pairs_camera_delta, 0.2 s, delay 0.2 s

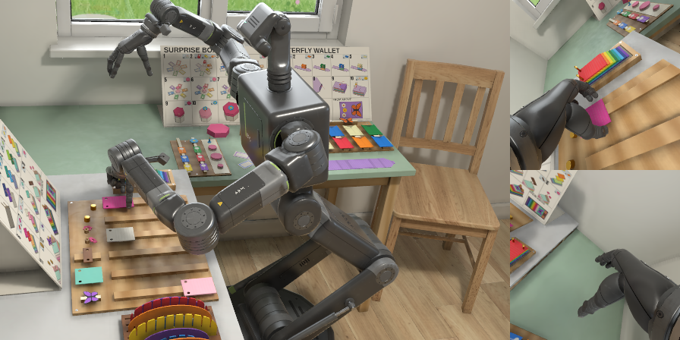R -389 -304 2054, -10 86 50, -94 8 -33, 96, tips 15 -12 123, 21 106 124, 4 106 125, -13 107 122, -28 104 102. L -363 74 1858, -10 85 51, 26 52 -81, 63, tips 15 -8 125, 23 -86 126, 6 -86 125, -10 -40 66, -22 -39 60. Base. Camera 1060, 10 -86 -50

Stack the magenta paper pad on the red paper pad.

R: position x=+0 y=+0 z=+0 rotation rx=+0.0 ry=-0.1 rz=+0.1 | L: position x=-1 y=+11 z=+6 grip=+1 thumb thumb_x=+0 thumb_y=+0 thumb_z=+0 index index_x=+0 index_y=+0 index_z=+0 middle middle_x=+0 middle_y=+0 middle_z=+0 ring ring_x=+0 ring_y=+0 ring_z=+0 little little_x=+0 little_y=+0 little_z=+0 | base forward=+0 left=+0 turn_left=+0.0
